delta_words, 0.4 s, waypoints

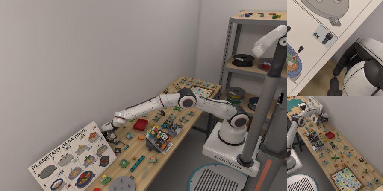R -321 972 930, 1 100 0, -86 1 51, 0, tips 24 50 155, 26 80 157, 9 63 91, -14 60 82, -31 58 74. Base. Camera 1004, -4 54 84, 100 8 0

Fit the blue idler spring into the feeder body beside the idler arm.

R right 136 up 45 away 44 ccw 18 close 1t501505498i501495498m500499501r500500500l501499501 B500500500
